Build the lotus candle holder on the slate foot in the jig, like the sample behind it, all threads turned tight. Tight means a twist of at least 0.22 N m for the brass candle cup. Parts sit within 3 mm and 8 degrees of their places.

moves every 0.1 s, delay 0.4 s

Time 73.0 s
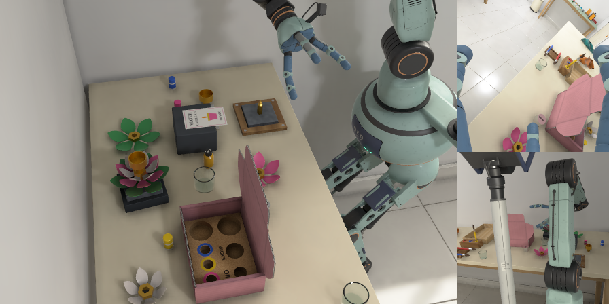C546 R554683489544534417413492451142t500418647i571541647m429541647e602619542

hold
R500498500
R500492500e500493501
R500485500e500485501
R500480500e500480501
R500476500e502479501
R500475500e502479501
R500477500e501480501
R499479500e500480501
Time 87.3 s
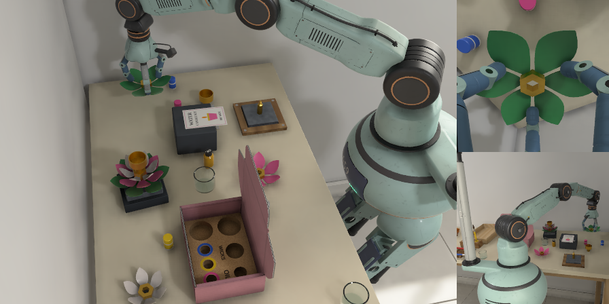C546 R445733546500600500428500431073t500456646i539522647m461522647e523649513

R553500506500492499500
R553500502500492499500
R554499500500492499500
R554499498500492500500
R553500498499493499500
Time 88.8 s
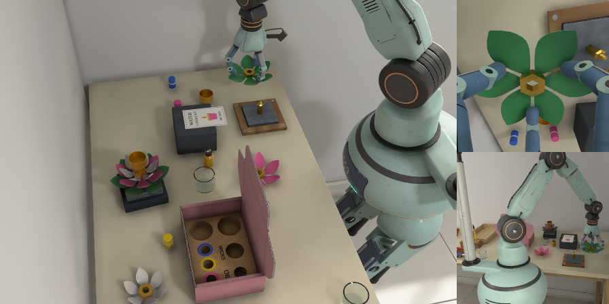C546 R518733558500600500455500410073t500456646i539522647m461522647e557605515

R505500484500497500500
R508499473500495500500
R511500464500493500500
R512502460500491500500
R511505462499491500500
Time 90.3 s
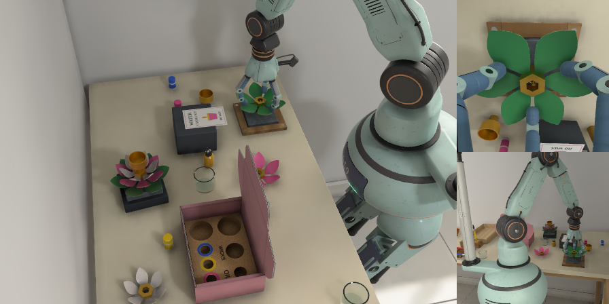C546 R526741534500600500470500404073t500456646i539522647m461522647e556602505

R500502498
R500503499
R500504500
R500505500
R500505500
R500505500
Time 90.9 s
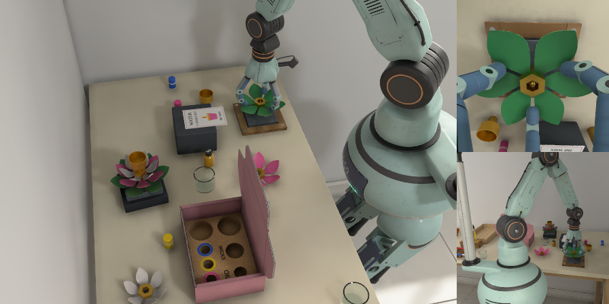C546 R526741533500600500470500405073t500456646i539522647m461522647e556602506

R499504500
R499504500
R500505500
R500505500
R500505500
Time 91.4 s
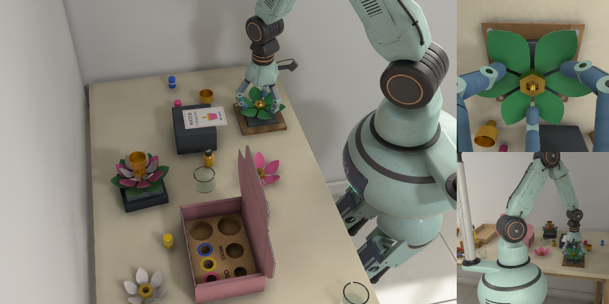C546 R526744534500600500470500405073t500456646i539522647m461522647e554604507

R500505500
R500505500
R500505500
R500505500
R500505500
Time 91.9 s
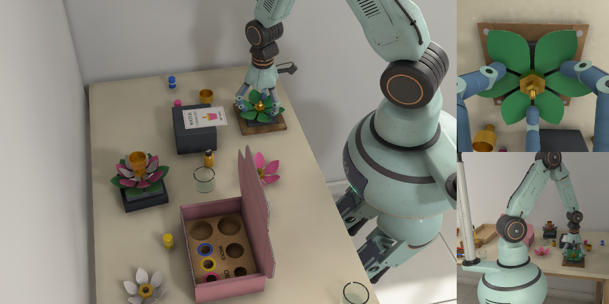C546 R526747534500600500470500404073t500456646i539522647m461522647e552606508

R500503500t500505500i493497499m507497499
R500502500t500497500i500501500m499501500
Rt500489500i508506500m491506500
Rt500486500i511508500m488507500
Rt500485500i513509500m486508500
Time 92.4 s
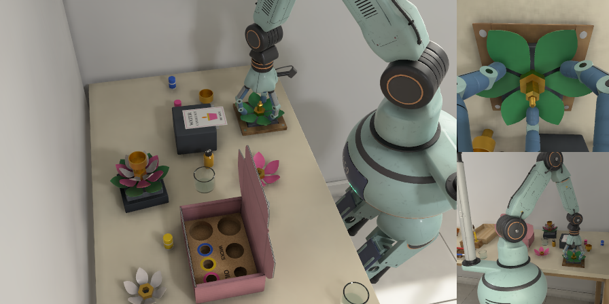C546 R526749534500600500470500405073t500456646i539522647m461522646e550607509

Rt500489500i512508500m487507500
Ri508505499m491505500
Rt500499500i503502499m497502500
Rt500503500i498499500m502499500
Rt500504500i496498500m504498500
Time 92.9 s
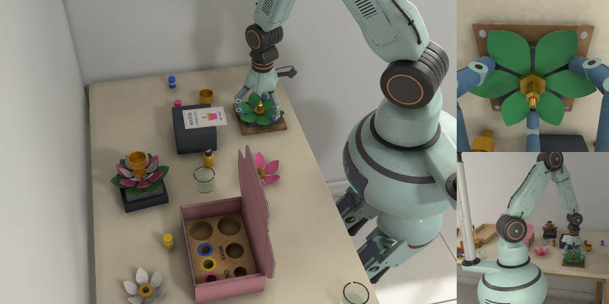C546 R526750534500600500470500405099t500441647i550528647m451528647e550608509

hold
Rm502499500
Rt500498500i498499500
R500495500t500503500i493496500m506497500
R500487500t500505500i492495500m509495500
R500477500t500501500i501500500m499500500
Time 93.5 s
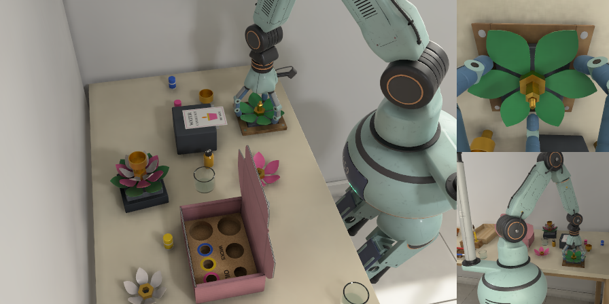C546 R526750534500600500470500405103t500441647i551530646m448530647e550608509

R500469500m496502500
R500468495t500502500i499499500m501499500
R500474487500501500500t500504500m504498500
R499482474500502500500t500506500
R498488462500504500500i496498500m504498500
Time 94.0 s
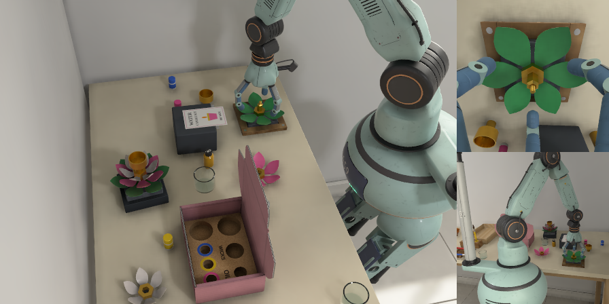C546 R525743534500600500470500404094t500443647i547527646m453527647e554604507

R497494454500506500500t500502500i499500500m501500500
R497498452500506500500t500502500i496498500m504498500
R498500451499506500500t500501500i501500500m499500500
R498500451499506500500t500499500
R497501451500506500500t500499500i502501500
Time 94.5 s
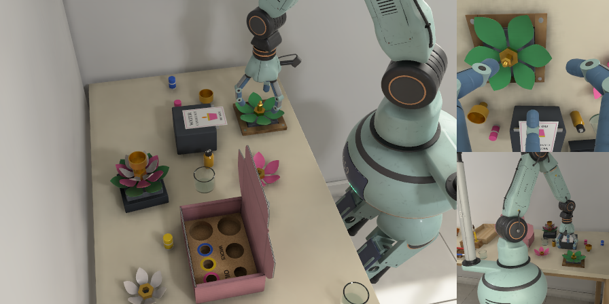C546 R525731520499600501466500406086t500448647i544525646m456525647e563595496

R497503451499506500500m499501500
R498509454499506500500
R497515458499505500500
R498519468499504500500
R498520482
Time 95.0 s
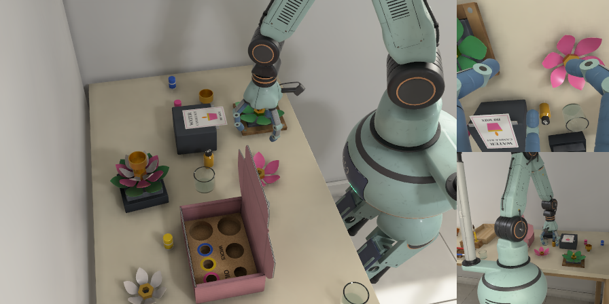C546 R524731493500600501455501411086t500448647i544525646m456525647e565593484

R499515493
R500507498
hold
hold
hold
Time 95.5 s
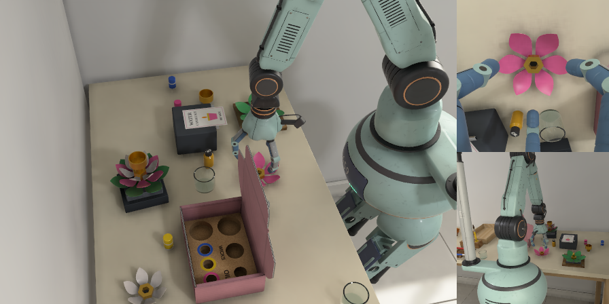C546 R523740476500600501449501414087t500448647i544525646m455526647e558597476

R500509501
R500518501
R500523501
R501524502
R501520501
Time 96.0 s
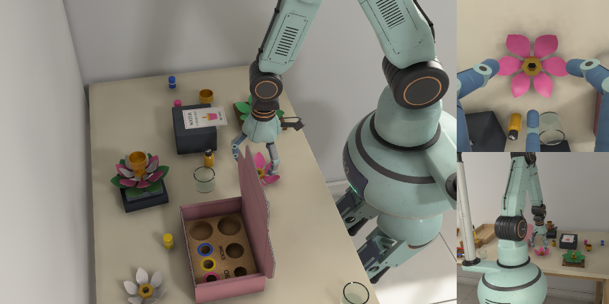C546 R524742476500600500449500414087t500448647i544525646m455526647e555599476

R500513500
R500506500
hold
hold
Rt500506500i495497500m505497500
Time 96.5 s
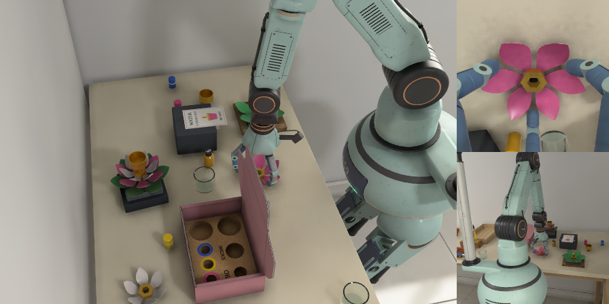C546 R524753477500600500449500414087t500448647i544525646m455526647e546606476

Rt500512500i489494500m510494500
Rt500512500m510494500
Rt500512500i490494500m510494500
Rt500507500i491495500m510494500
Rt500502499i497498499m503498499
Rt500504498i493496498m506497498
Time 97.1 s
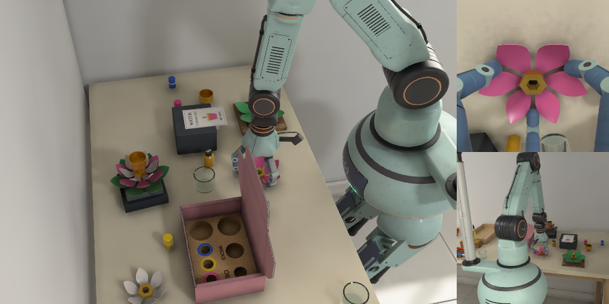C546 R524754477500600500449500414078t500453647i541524646m459524647e544607476

hold
hold
hold
R500492500
R500482500
